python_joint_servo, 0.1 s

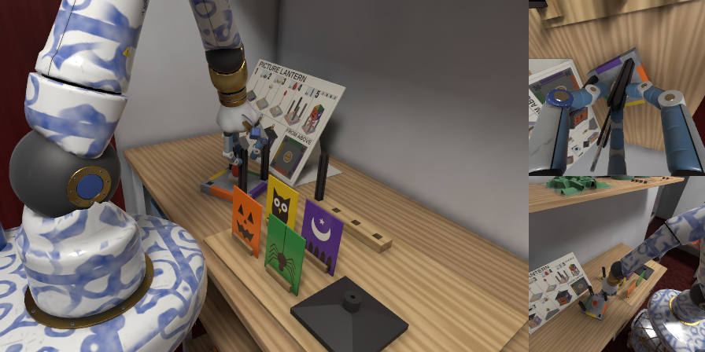R joints -16 20 21 121 -23 24 -91, 441 246 136, 26 14 -95, -80 59 -14, 28, tips 0 -22 146, 18 11 146, -20 12 147. Torso joints 515. Base. Camera 36 -435 496, 50 73 -46, 84 -54 5
arm.servo_j([-0.272, 0.352, 0.369, 2.116, -0.400, 0.423, -1.583])
arm.gripper.move(0.028)
arm.move_thumb(0.000, -0.022, 0.146)
arm.move_index(0.018, 0.011, 0.146)
arm.move_middle(-0.020, 0.012, 0.147)
torso.move(0.515)
base.move(0.000, 0.000, 0.000)

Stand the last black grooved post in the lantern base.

arm.servo_j([-0.268, 0.347, 0.374, 2.114, -0.395, 0.429, -1.588])
arm.move_index(0.019, 0.011, 0.147)
